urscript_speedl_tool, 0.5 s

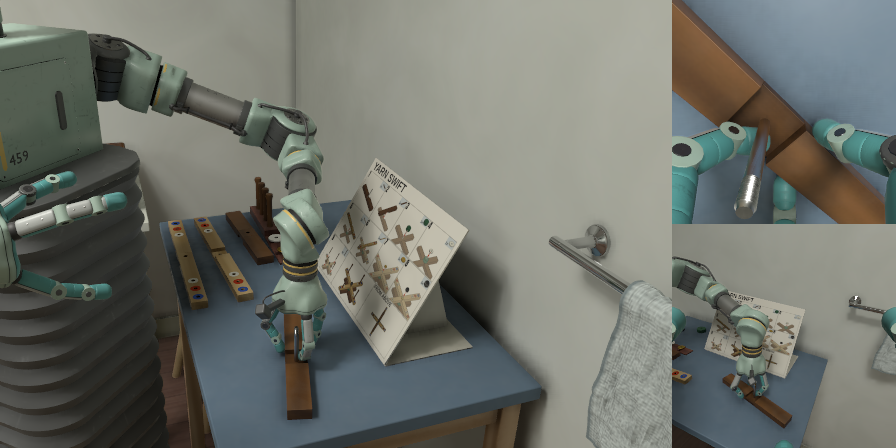R -272 308 660, 75 7 66, 58 39 -71, 142, tips 0 -82 147, 71 41 147, -71 41 147. L -52 677 946, -2 100 -2, -99 -2 16, 39, tips 0 31 146, 17 -10 142, -27 -15 146. Base. Camera 1477, 1 42 91, 100 -2 0

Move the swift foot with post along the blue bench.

speedl(in_tool([0.000, 0.000, 0.000, 0.00, 0.00, 0.00]), a=5) # right
rq_move(0) # right
set_thumb([0.000, 0.000, 0.000]) # right
set_index([0.000, 0.000, 0.000]) # right
set_middle([0.000, 0.000, 0.000]) # right
speedl(in_tool([0.000, 0.000, 0.000, 0.00, 0.00, 0.00]), a=5) # left
rq_move(157) # left
set_thumb([0.000, 0.024, 0.002]) # left
set_index([0.008, -0.010, -0.003]) # left
set_middle([-0.016, -0.015, 0.001]) # left
set_base([0.000, 0.000, 0.000])
